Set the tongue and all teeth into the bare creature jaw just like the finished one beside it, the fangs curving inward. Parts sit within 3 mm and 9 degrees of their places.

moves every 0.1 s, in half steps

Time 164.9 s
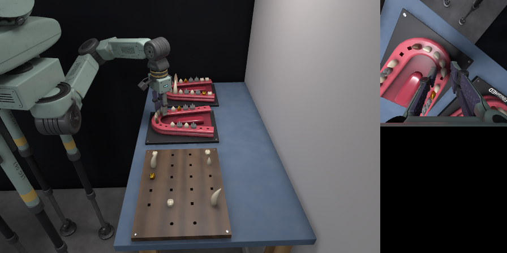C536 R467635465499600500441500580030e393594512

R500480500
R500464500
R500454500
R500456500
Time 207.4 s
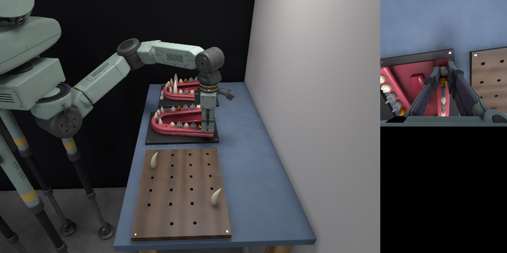C536 R512635437501600500489500401016e440588490

R500502500
hold
hold
hold
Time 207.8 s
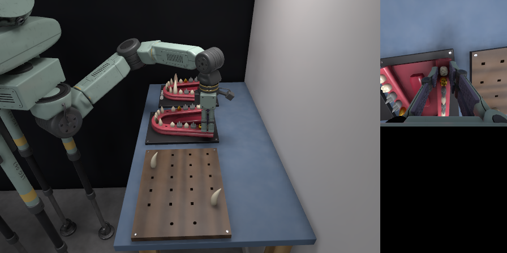C536 R512635437501600500489500401029e440588490

hold
hold
R500498500
R500490500
R500480500
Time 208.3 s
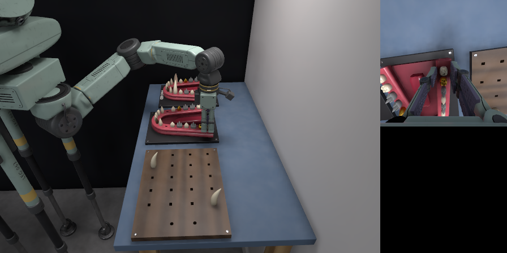C536 R512635437501600500489500401030e440587490

R500464500
R498454498500502500516
R490458490500510502500
R477472478498520502500
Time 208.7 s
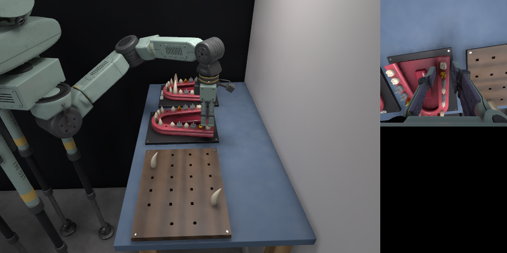C536 R511626437500600500487500401038e439584489

R459486461498536502500
R443496451498550502500
R435498442497560505500
R430500437497564505500
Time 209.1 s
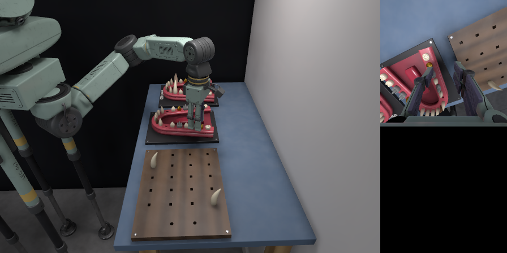C536 R501625427498600499456498410046e439584489

R429500435497564505500
R429500435497564505500
R432500439495562505500
R430502437495564505500
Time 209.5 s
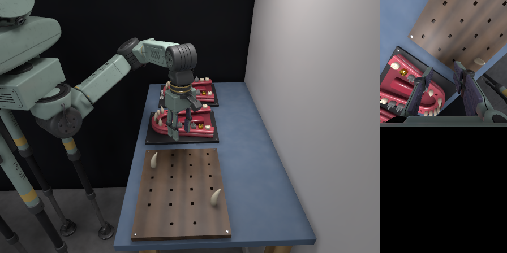C536 R486624414495600498421495440046e442587488

R430500437497562505500
R430500437497562505500
R437500444497556505500
R450502455497546505500e523500475
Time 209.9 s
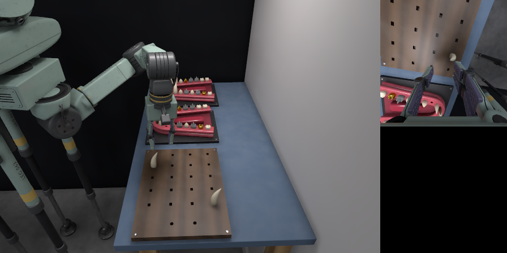C536 R472625402492600499403492479046e447589484

R464502467497534505500e510486481
R477502478498522502500e500482490
R488502490e499490494
Re500498498
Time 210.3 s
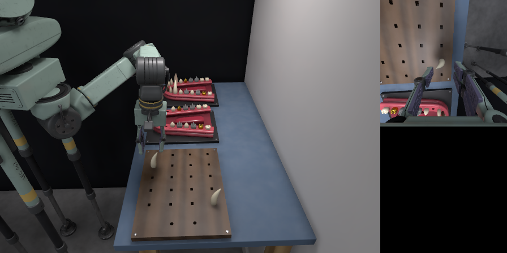C536 R466625396490600500401490497046e449587481

hold
hold
hold
R500522500
R500544500
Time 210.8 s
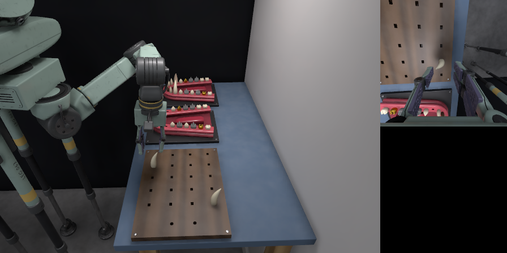C536 R466626396490600500401490496046e449587481

R502558500
R502554500
R500546500
R500538500
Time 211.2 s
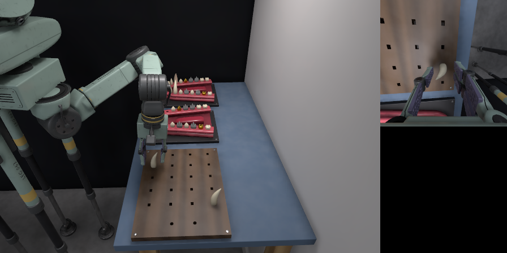C536 R467637396490600500401490496046e450592483

R498528500
R500516500500500500460
R500506500500500500460
R500502500500500500460
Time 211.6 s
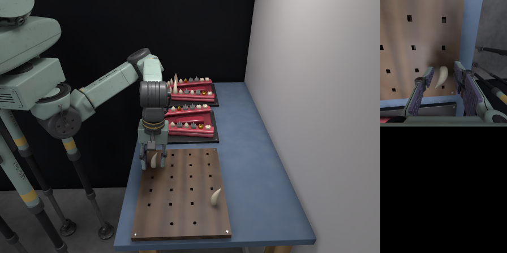C536 R466641396490600500401490496042e450594483

R500500500500500500460
hold
hold
hold
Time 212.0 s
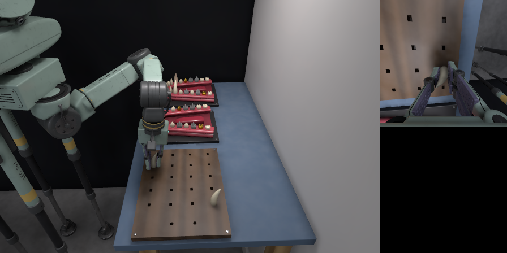C536 R466641397490600500401490496018e450594483

hold
R500498500
R500488500
R500472500
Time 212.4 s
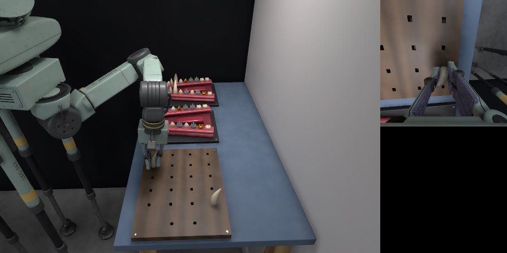C536 R466641397490600500401490496017e450594483

R500452500
R500438502
R500430510500492500500
R503432524500478500500
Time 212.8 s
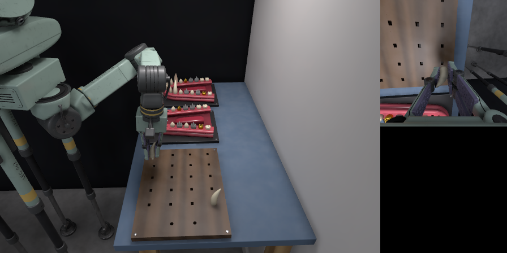C536 R466629397490600499401490494017e448589482

R507446542500462502500
R508462556500450502500
R509480563500444500500
R510492569500440500500
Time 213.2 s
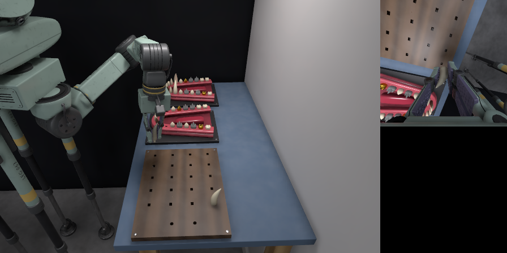C536 R468620408491599496408490462017e438584490

R510500569500440500500
R510502569502438500500
R508500570502438500500
R508500570500438500500
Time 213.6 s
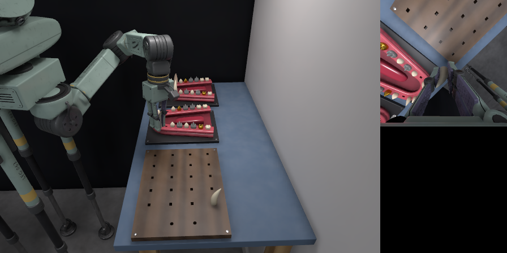C536 R470620422493599493433490426017e424582498

R510500567500440500500
R510500569500440500500
R509500562502446500500e457510521
R509500551502454500500e473518518
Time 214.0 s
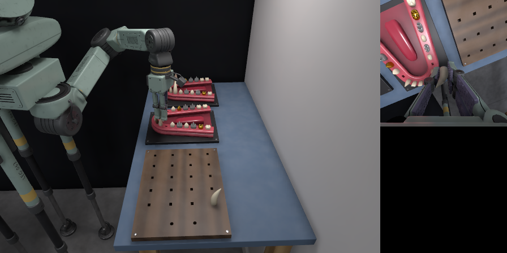C536 R472620436497599490469490405017e412582504

R507500535500468500500e482512512
R503502524500480500500
R500510510502490500500
R501520504
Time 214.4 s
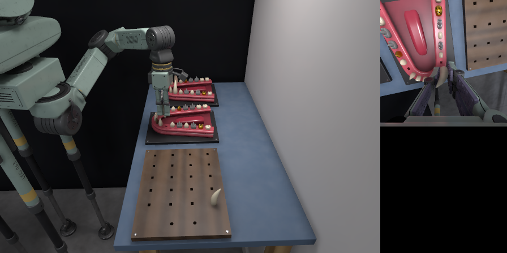C536 R473621442499599490486490402017e408584506

R500520500
R500516500
R500508500498500500500
hold
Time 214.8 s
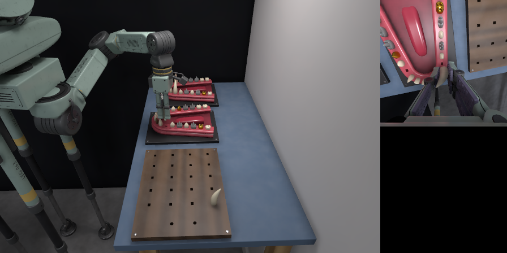C536 R473624442499600490486490401017e408585506

hold
hold
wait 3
R500514500
R500526502
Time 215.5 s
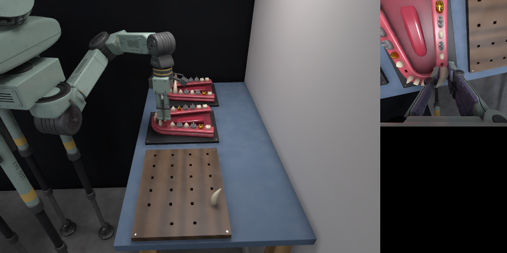C536 R473626442499599490486490402017e408586506

R500532502
R500528502
R500522500
R500518500
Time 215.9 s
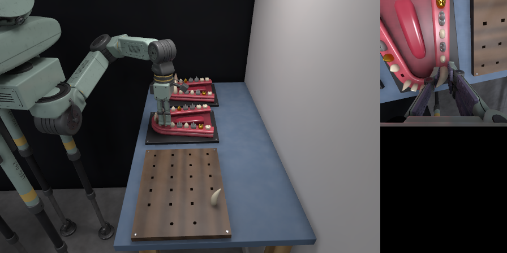C536 R473631442499599490486490402017e408588508

hold
hold
hold
R500506500
R500512500
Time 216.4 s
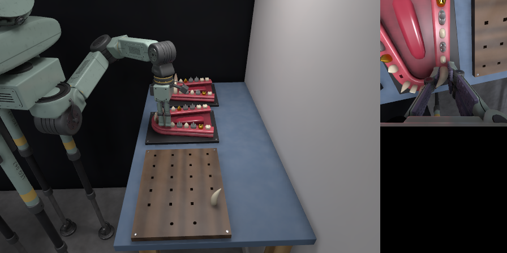C536 R473633442499599490486490402017e408589508

R500514500
R500508500500500500529
hold
hold
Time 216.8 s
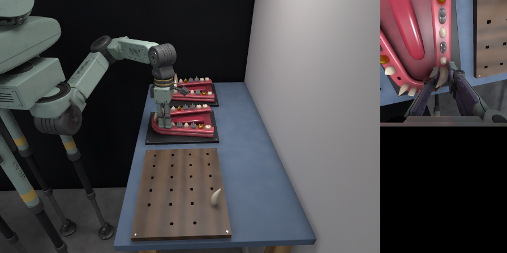C536 R473634442498599490486490402021e408590508

hold
hold
hold
hold
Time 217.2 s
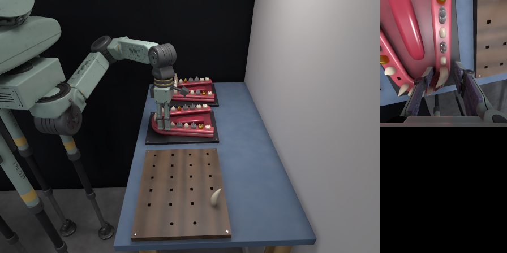C536 R473634442498599490486490402046e408590508

hold
R500498500
R500484500
R500466500
R500442500
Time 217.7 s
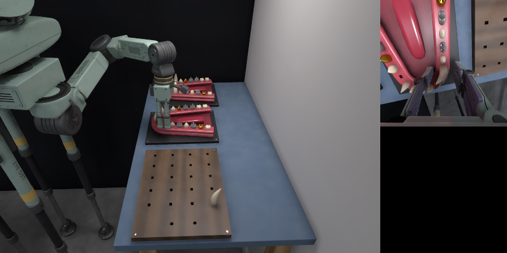C536 R473631442499599490486490402046e408588508

R500428500
R500434500
R502450498
R508476482500508500500
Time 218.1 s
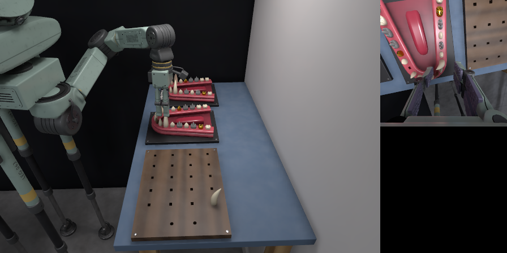C536 R473618442499599490486490402046e409583505

R519492463500518500500
R532500436500532500500
R543500413500542500500
R550500398500550500500
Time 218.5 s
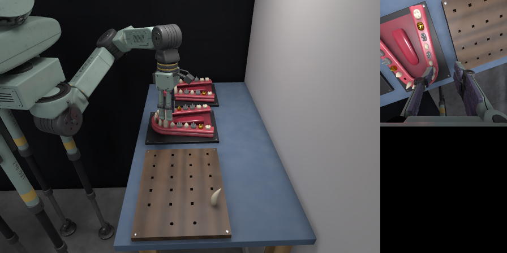C536 R479617430496599490467490406046e422581499

R553502391500554500500
R553500393500554500500
R554500389500554498500
R553500393500552498500
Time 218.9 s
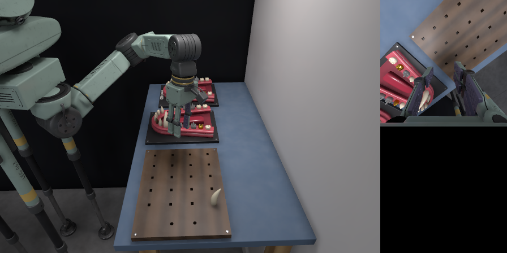C536 R490617408492599493434489425046e444581483

R553502391500554498500
R555502391498554498500
R555502392498554498500
R555510392500554498500
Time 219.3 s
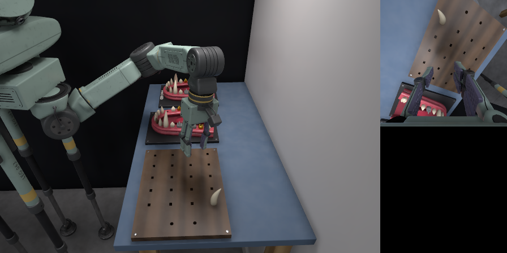C536 R501617385490599495411489456046e460583460

R552520395500552498500
R546530407500546498500
R541534422500538498500
R531528442499528496500
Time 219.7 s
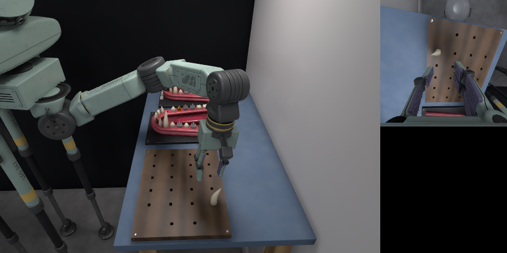C536 R510622365489599499401489488046e469587438

R521520463500518498500
R511510483498510498500
hold
hold
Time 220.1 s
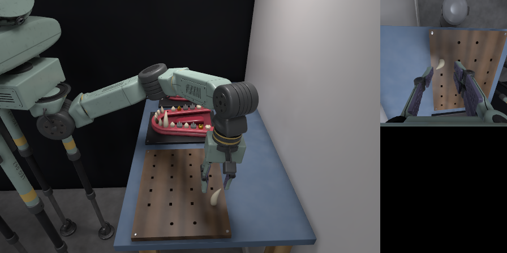C536 R513625360489599500401489497046e470589432

hold
hold
R500522500
R500544500
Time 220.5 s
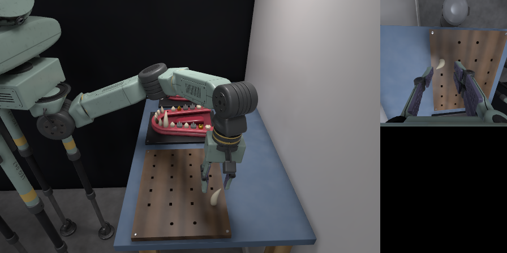C536 R513626360490599499401490497046e470589433

R500558500
R500556502
R498546500
R500540500
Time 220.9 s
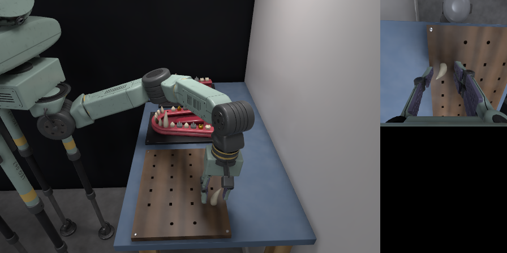C536 R513637361490599500401490497046e471595436

R500526500
R500516500500500500460
R500506500500500500460
R500502500500500500460
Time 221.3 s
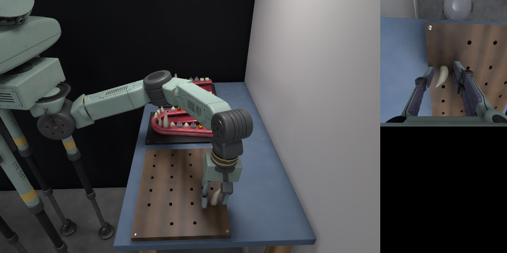C536 R513642361490599500401490497040e472597436

R500500500500500500460
hold
hold
hold
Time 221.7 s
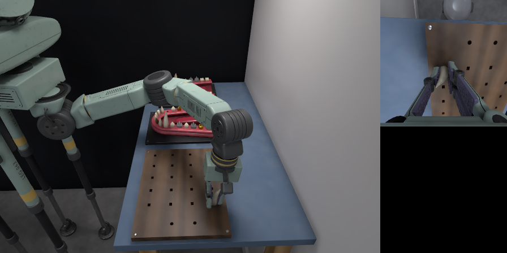C536 R513642361490599500401490497018e472597436

hold
R500496500
R500482500
R498464502
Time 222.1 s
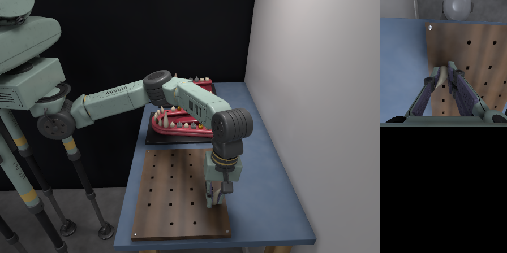C536 R513640361490599499401490496017e472596436

R492438520500508500500
R484418542500516500500
R472406573500528500500
R462408600502538500500
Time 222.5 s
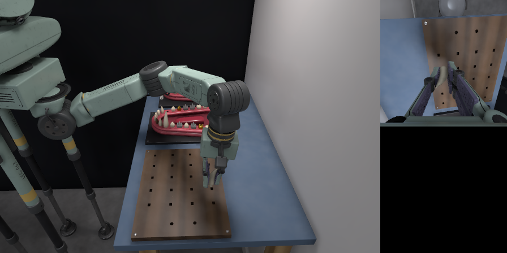C536 R510625369490600500401490507017e468589442

R455426616502544500500
R452448622500546502500e453474600
R453474626501548504500e444480606
R453490626503548504500e440490604
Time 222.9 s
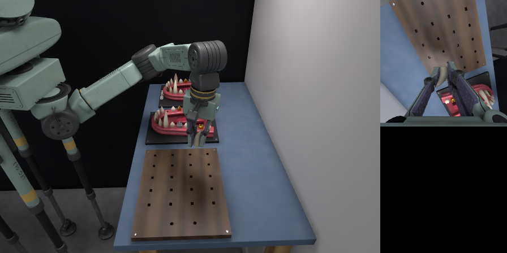C536 R500613393492600503408491539017e459583463

R452500624502548502500e431490602
R451502627500548502500e425498601
R450500625500546502500e416496595
R451502627500548502500e408498589
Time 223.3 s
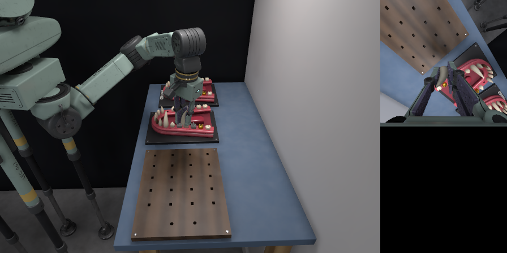C536 R490613419493600506426491567017e444582484

R452502624502548502500e398492580
R452502624502548502500e394492569
R453500626502548502500e391500564
R452502624500548502500e385502557
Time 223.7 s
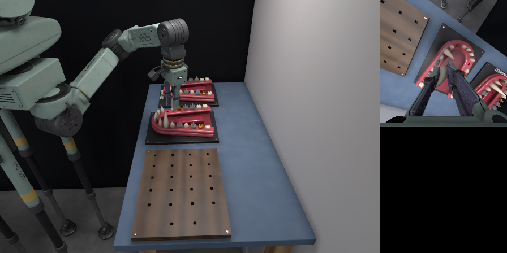C536 R481613444496600509452490587017e422581499

R458514611500542502500e397510546
R464528591500534502500e409508533
R475542565502526502500e434516526
R484546542502516500500e459524521
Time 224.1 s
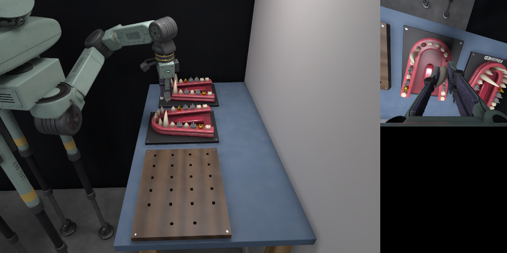C536 R473618464497600510476490597017e404584507

R494540522500508500500e481524514
R497528507
R500512500
hold
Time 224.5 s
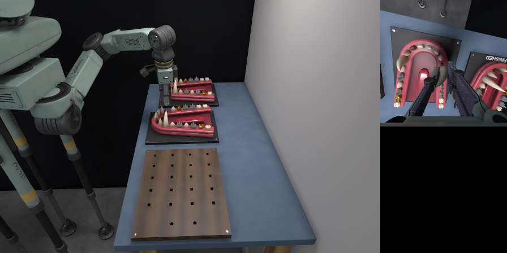C536 R472624466498599510480490597017e401587509

hold
hold
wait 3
R502514500
R502528502502500500500
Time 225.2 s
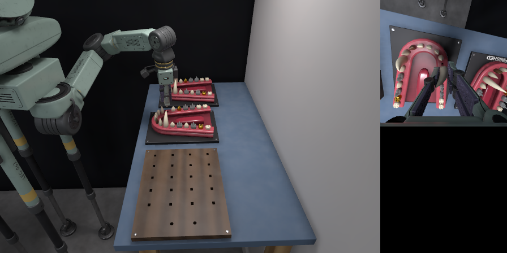C536 R472626466498599510480490597017e401588509

R502534502e495506503
R500528502e488494500
R500522500e487488499
R500518500e489488498
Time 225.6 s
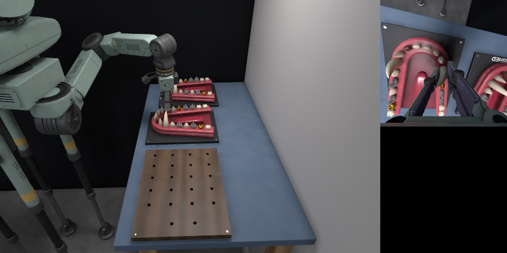C536 R473632467498599511480489597017e400587509

R500510500e493490497
hold
hold
R500506500
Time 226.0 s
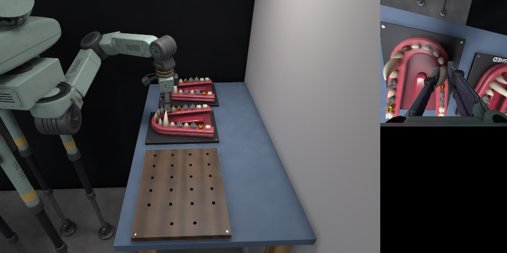C536 R473632467498599511480489597017e399586509

R500512500
R500512500
R500508500500500498529
hold
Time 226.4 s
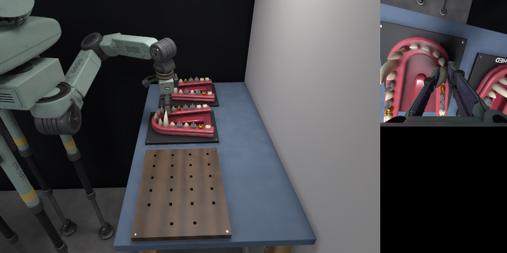C536 R473635467499599510480490597020e399587509

R500502500500500500500
hold
hold
hold
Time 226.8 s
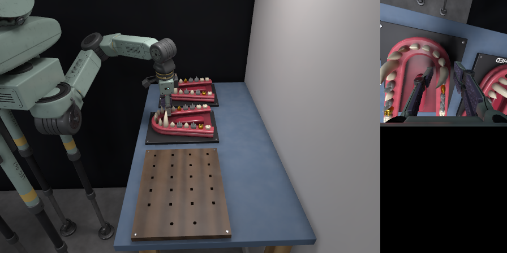C536 R473635467498599510480489597046e399587509

R500496500
R500486500
R500472500
R500452500
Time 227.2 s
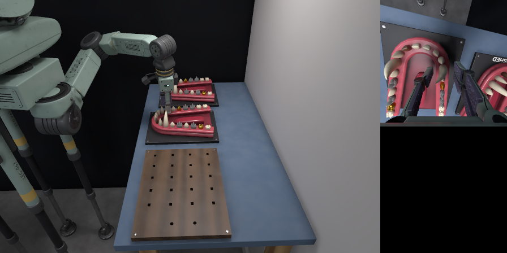C536 R473631467498599510480489597046e399586509

R500436500
R500428500
R498426498500500500540e512486491
R484426493496502501540e508500498
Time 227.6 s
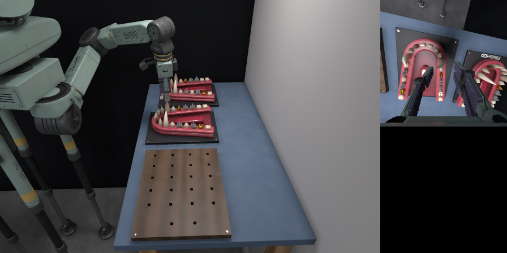C536 R472616466499599510480490597047e400581507

R467432487494502499540e492500502
R447444480489502498540e472498504
R438460476487502499540e458500507
R447480480488502500540e458500505
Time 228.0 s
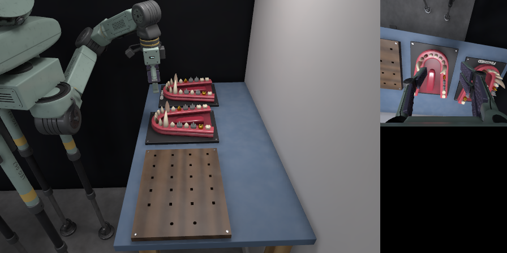C536 R461605462500600503481497598078e395582507

R466494485492502500537e465496501
R484500491e479494498
R493500497
hold
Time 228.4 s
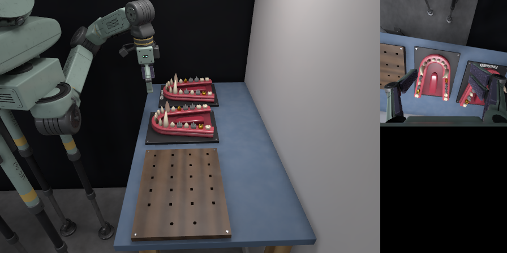C536 R458605461501600500482500598110e390581507

hold
hold
hold
hold
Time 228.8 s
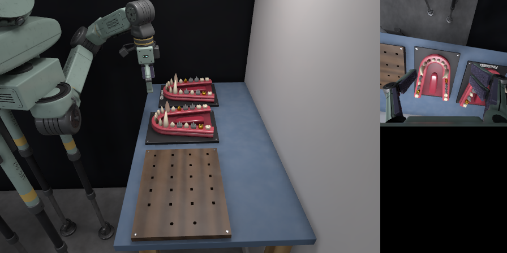C536 R458605461500600500482500598110e390581507

hold
hold
hold
hold
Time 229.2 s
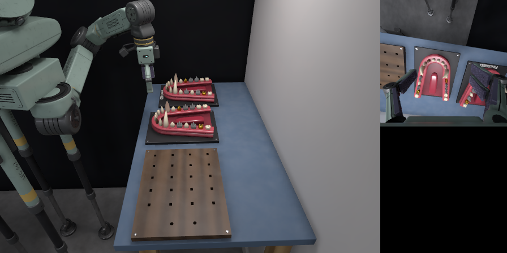C536 R458605461500600500482500598110e390581507

done
